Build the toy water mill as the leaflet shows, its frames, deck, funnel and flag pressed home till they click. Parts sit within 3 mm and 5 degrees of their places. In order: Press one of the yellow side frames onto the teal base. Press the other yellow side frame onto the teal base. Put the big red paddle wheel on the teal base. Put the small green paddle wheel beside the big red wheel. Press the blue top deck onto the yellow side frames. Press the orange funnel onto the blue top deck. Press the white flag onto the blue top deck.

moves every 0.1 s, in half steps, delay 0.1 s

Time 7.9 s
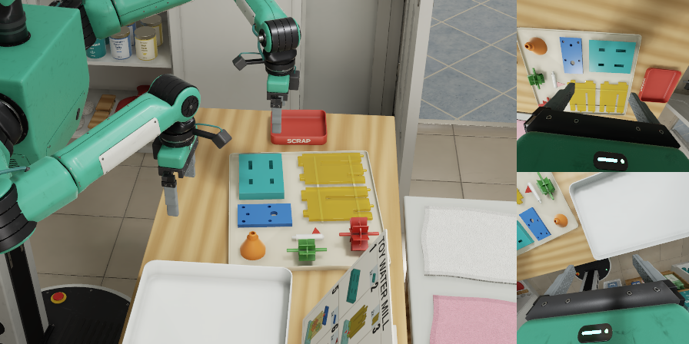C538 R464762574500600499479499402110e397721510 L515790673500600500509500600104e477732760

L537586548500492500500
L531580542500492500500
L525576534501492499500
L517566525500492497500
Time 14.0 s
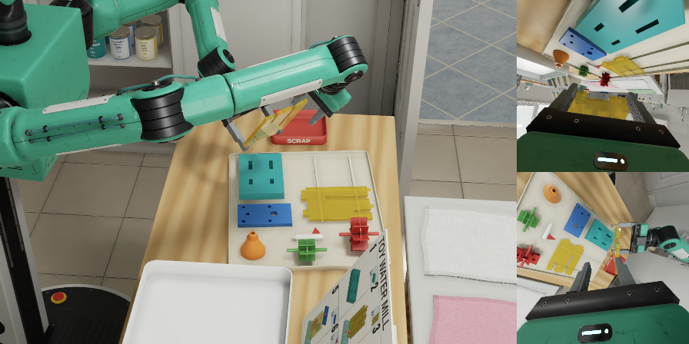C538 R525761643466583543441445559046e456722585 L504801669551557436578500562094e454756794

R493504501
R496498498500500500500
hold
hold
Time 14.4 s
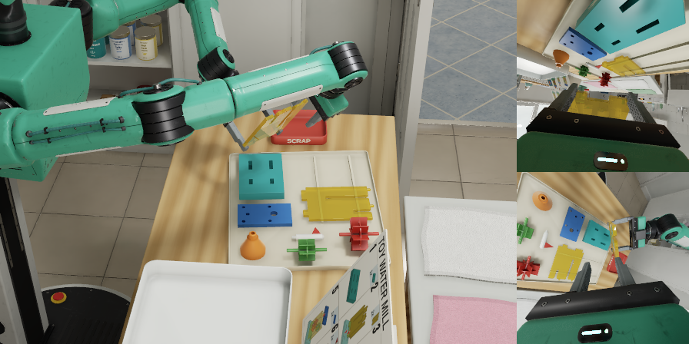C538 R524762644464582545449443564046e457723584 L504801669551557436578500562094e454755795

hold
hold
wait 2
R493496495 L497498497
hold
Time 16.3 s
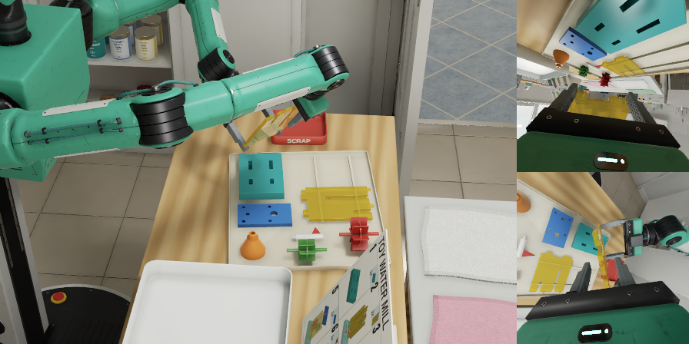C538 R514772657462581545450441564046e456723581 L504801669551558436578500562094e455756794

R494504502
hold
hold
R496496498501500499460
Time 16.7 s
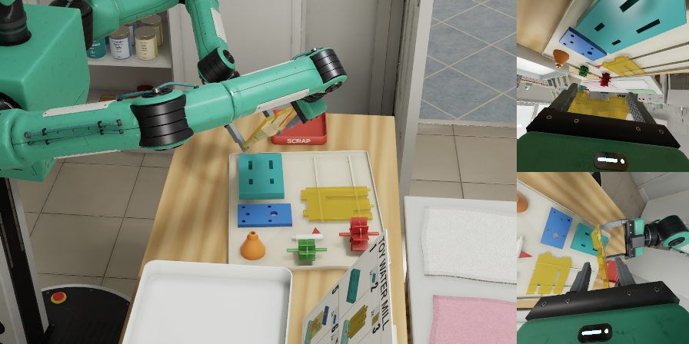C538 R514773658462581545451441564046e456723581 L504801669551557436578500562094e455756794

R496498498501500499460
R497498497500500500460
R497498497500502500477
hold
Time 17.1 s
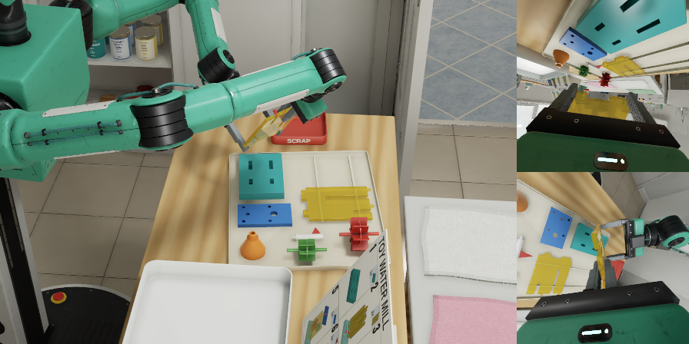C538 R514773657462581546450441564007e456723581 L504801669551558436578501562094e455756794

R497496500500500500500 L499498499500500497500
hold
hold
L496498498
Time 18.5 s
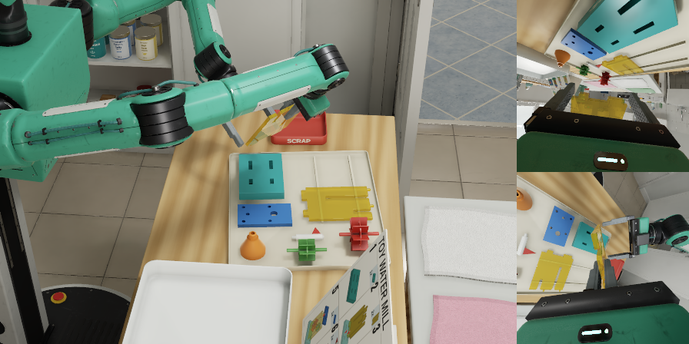C538 R516769656464582544448443563007e456722581 L501798673551558436578500562104e452754797

R498498513492468470500 L473478530512500511500
R491518532489460464500 L477486526522500515500
R483538553487454461500 L474494528530500522500
R475554565484452464500 L467496535534500526500
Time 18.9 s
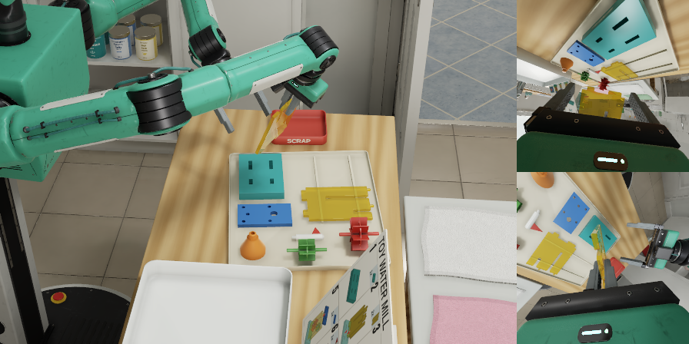C538 R515771660475592531422462549007e455718585 L496794679545569443579500562104e448749801

R472562568482454468500 L459498541538500531500e513462488
R474562561485458474500 L456500547539500532500e515462484
R479558548486462478500 L453500547539500532500e517468483
R484552533486466481500 L453502547541500531500e520470480
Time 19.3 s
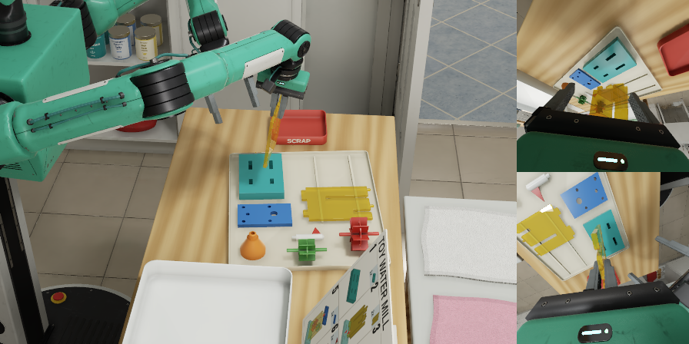C538 R510785674489599513403486522007e455717595 L488794689527590465578500562104e449741799

R489546521485468484500 L456500547539500529500
R492540512487470485500 L461500543535500528500
R496524504491480490500 L467498535530500524500
R497508500 L473496527526500520500
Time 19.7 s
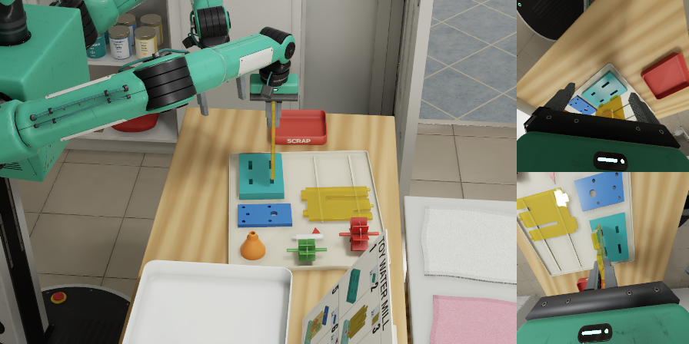C538 R509795679499600501400499500007e456718603 L479794699507599490579500562104e453736795

L481498517516498512500
R497498497500500500500
L496498501503500500500
hold
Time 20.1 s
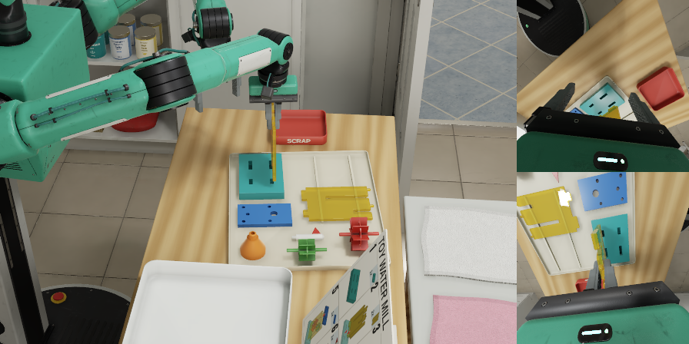C538 R509796679500600500400500498007e456718604 L476794702500600499578500562104e455734793

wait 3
L499498499
hold
hold
R499498499
hold
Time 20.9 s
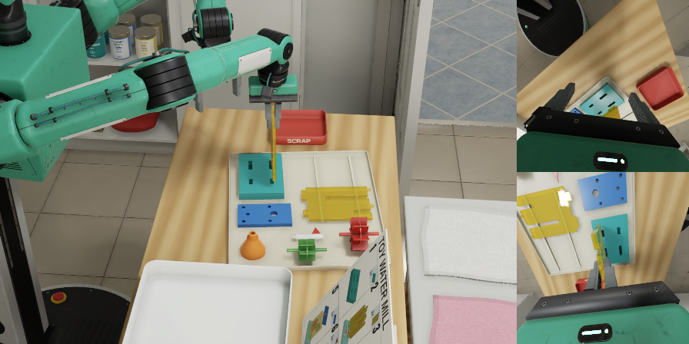C538 R509796679500600500400500498007e456718604 L476794702500600500578500562104e455734793

R497498500
hold
hold
R494500502
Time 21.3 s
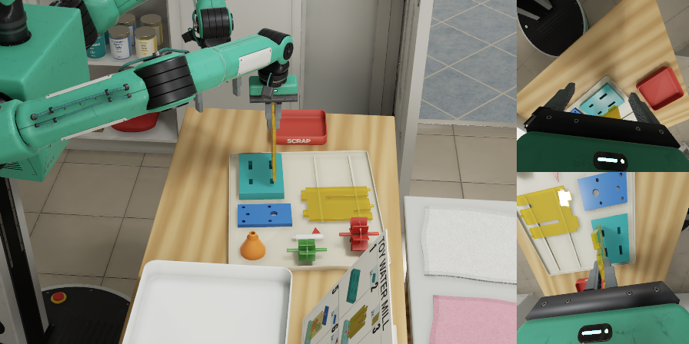C538 R509796679500600500400500498007e456718604 L476794702500600500578500562104e455734793

R490508506
R488514508
R491516502
R496516498
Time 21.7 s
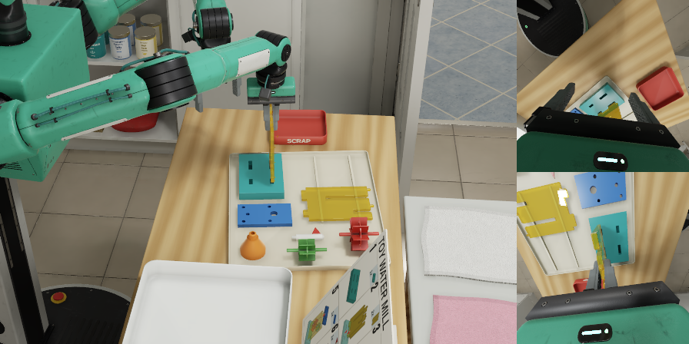C538 R507798680500600500400500498007e456719605 L476794702500600500578500562104e455734793

R497516497
R499510499
hold
hold
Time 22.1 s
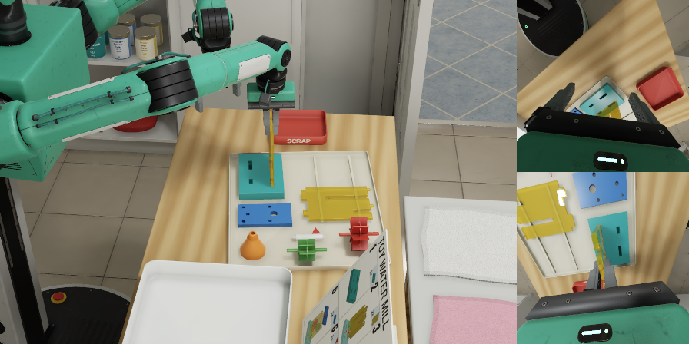C538 R507801680500600500400500498007e457721605 L476794702500600500578500562104e455734793

R496500498
hold
hold
R497508500e500504506
R497514500
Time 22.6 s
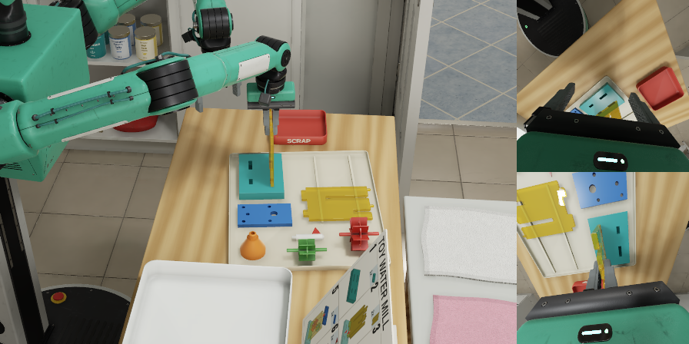C538 R507801680500600500400500498007e457720606 L476794702500600500578500562104e455734793

R497518500
R497524497
hold
R497520497
R496510498
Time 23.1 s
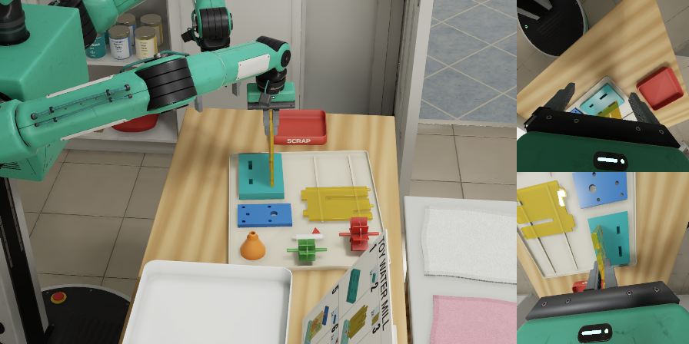C538 R507801680500600500400500498007e457720606 L476794702500600500578500562104e455734793

R496500498
R496490498
R496484498
R496484498
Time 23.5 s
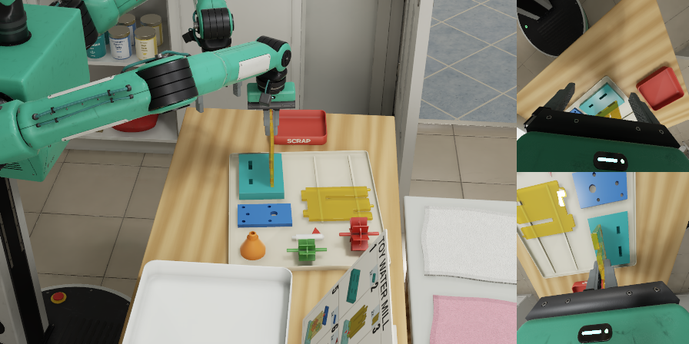C538 R508801680500600500400500498007e456720606 L476794702500600500578500562104e455734793

hold
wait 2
R497496497
hold
hold
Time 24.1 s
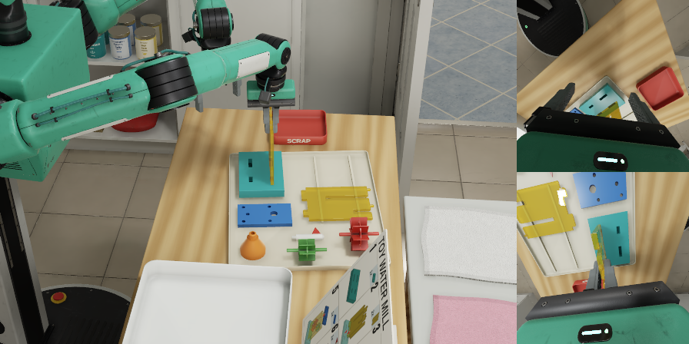C538 R507800680500600500400500498007e456719605 L476794702500600500578500562104e455734793

hold
R499504499
R499510499
hold
R496500498500500500521
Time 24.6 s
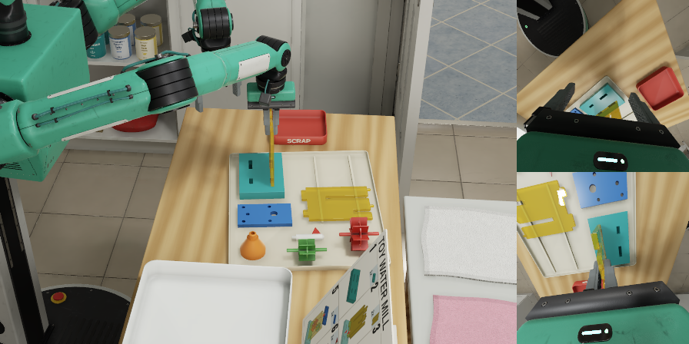C538 R508801680500600500400500498007e456720606 L476794702500600500578500562104e455734793

hold
hold
hold
R499494499
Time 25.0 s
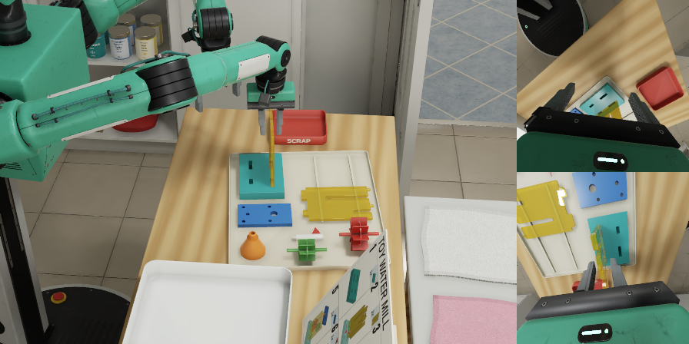C538 R507801680500600500400500498028e456720606 L476794702500600500578500562104e455734793

R499472499
R496446498
R496428498500498500500
R497426497500492500500
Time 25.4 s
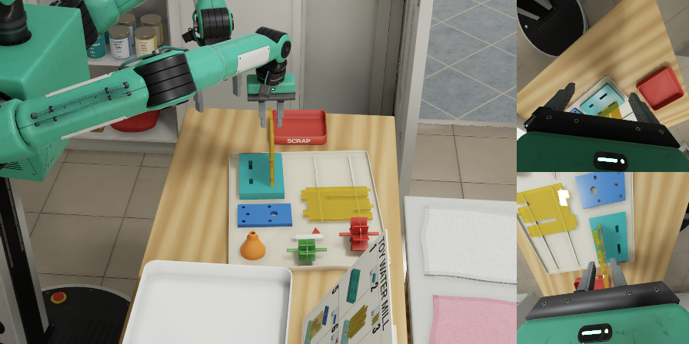C538 R507794680500600500400500498028e456717605 L476794702500600500578500562104e455734793

R502442493500476500500
R505468485500458500500
R513492470500442500500e505512482
R521512452500432500500e509522471
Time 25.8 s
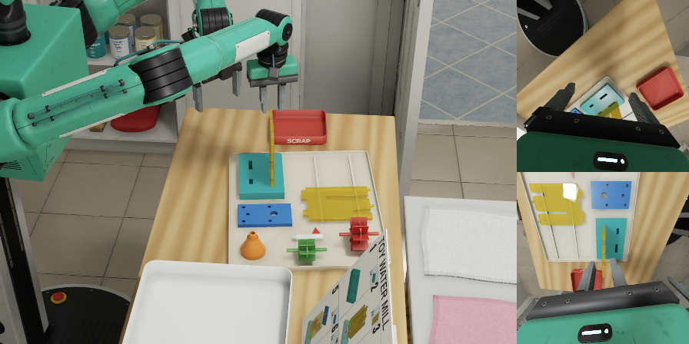C538 R509784677500600500405500469028e455714602 L476794702500600500578500562104e455734793

R531538435500424500500
R534562427500422500540
R536574428499426499540
R532578434499432499540
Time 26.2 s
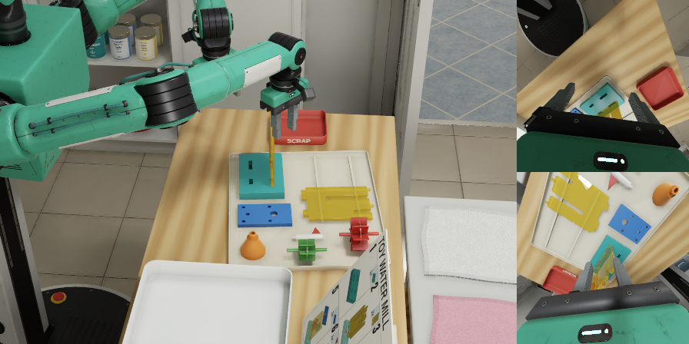C538 R516794665499600500431500427050e457721594 L476794702500600500578500562104e455734793

R528576444499438499540
R521574452499442499525
R515564463499448499500
R512558471500452500500
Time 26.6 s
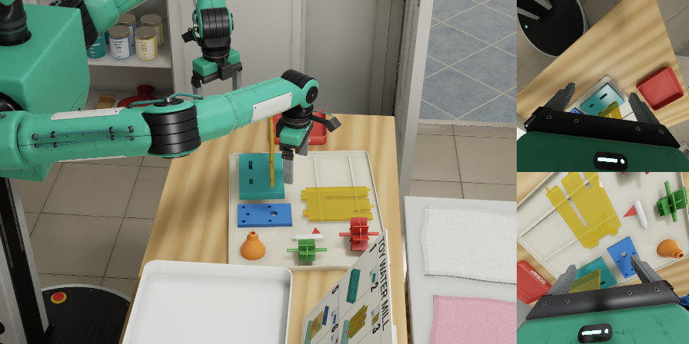C538 R523812653500600500475500403104e459736587 L476794702500600500578500562104e455734793

R508548482500458500500
R504540489499464499500
R499522496499478499500
Re500504506
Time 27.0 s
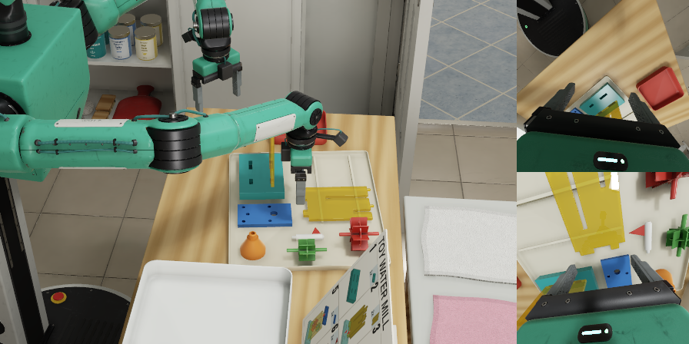C538 R524820650500600500500500400104e460741586 L476794702500600500578500562104e455734793

hold
hold
hold
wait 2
R497520505
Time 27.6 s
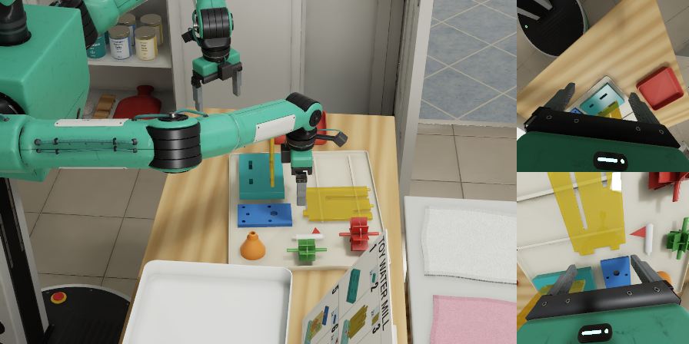C538 R524820650500600500501500400104e460741586 L476794702500600500578500562104e455734793

R496542511500498500500
R501552510
R504548504
R503536500501500499500
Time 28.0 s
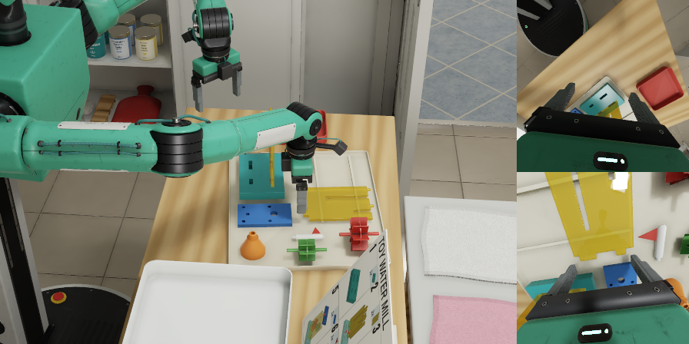C538 R525829652500600499502499400104e460746589 L476794702500600500578500562104e455734793

R499526499
hold
R499502499
hold
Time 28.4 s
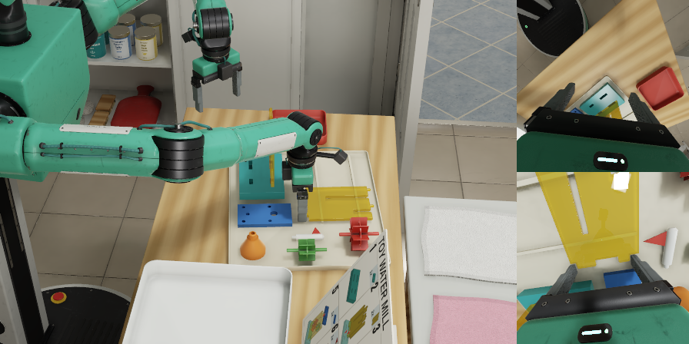C538 R525834652500600500502500400104e461750590 L476794702500600500578500562104e455734793

R497498500500500500460
R496498498500500500460
R496498498500500500460
R497498497500500500490
R499498499500500500490
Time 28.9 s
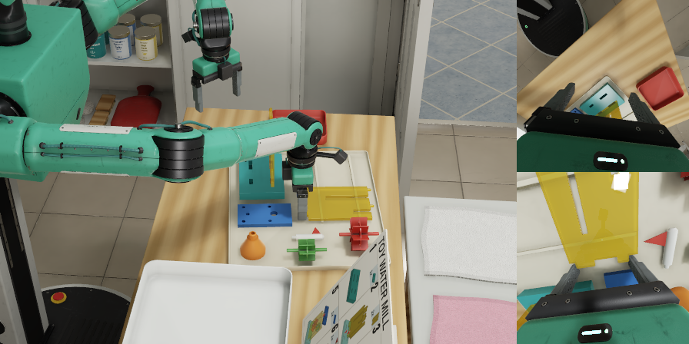C538 R525834653500600500502500400094e461750590 L476794702500600500578500562104e455734793

R499498499500500500490
hold
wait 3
R496468498 L505492488497482503460
R497440500501500499500 L515486478496464504460
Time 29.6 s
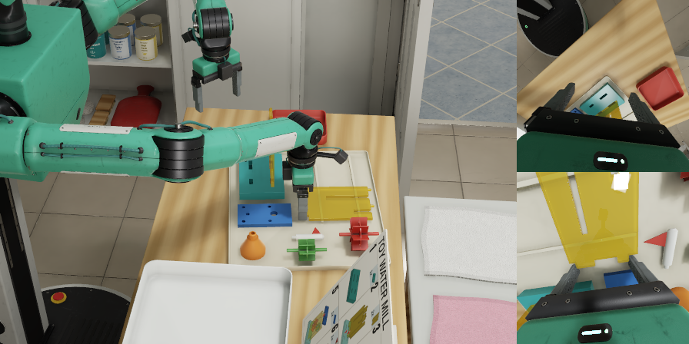C538 R525834653500600500502500400094e461749590 L476794702500600500578500563104e455734792

R499426499506494495500 L525478467495448507460
R496430498510488491500e494458466 L532472461494436511472e524484470
R493428493517480483500 L540464454493428514500e526478466
R485428486523472474500 L546458449493422514500e528478462
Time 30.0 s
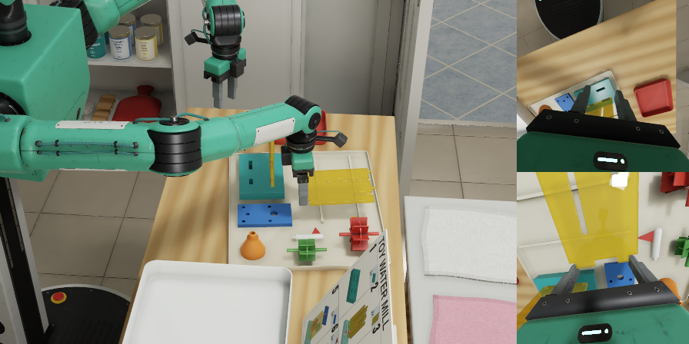C538 R525819653505600505508505400094e459739581 L483789695494600494545508589046e460730786

R470428473526464466500 L550456445495418515500e531478454
R457434461528462462500 L552454444497418518500
R445448450527462458500 L553452445499418520500
R437462444526462453500 L553452445500418521500
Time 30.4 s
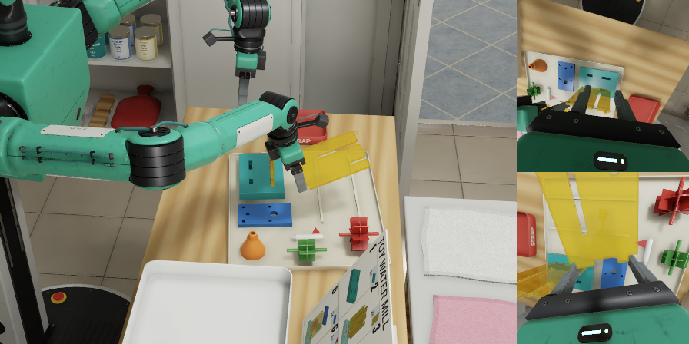C538 R519805646526592528537517409094e448733553 L494780684487598486484512598046e466726777

R431478441521464452500 L551452446503418524500e528474444
R431490441518468454500 L551454446504420526500e526472439
R437498447515472457500 L551456446504420526500e524474439
R446504454512478460500 L548460449505422527500e522480440
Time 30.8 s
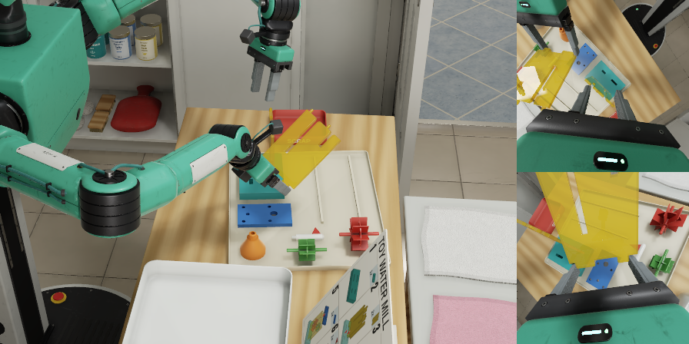C538 R506801635543576548562514422094e434736532 L505771674480596479435503576046e471721767

R457508463509482465500 L544464453507422532500e521482442
R466508474507486472500 L540468454508422533500
R481504488504492483500 L534474457511424533500
L528480459512424535500
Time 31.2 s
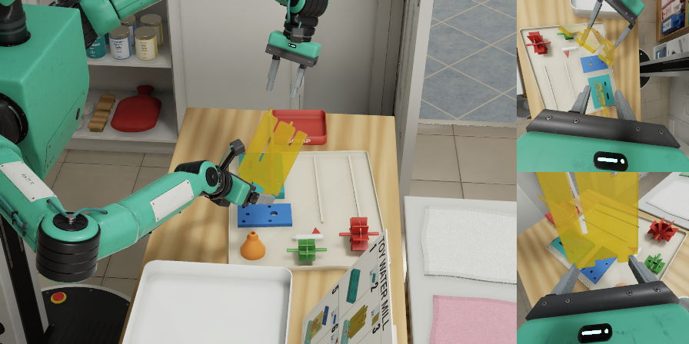C538 R497802627553559560574502433094e419746518 L515764663473592470406481528046e475717755

R499498501 L521488463513426536500
L512496465515428538500e508496461
L503502470515434538500e506496468
L497506476514440533500
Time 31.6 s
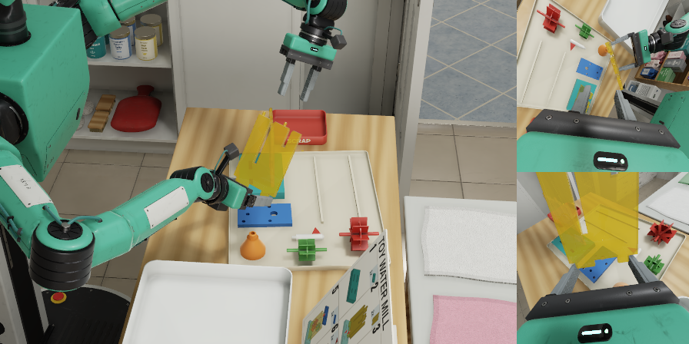C538 R497803626554558561575500434094e418747517 L520761654466586463415455473046e477715746

L494512481512452529500
L492512488510464523500
L493506495505480512500
hold
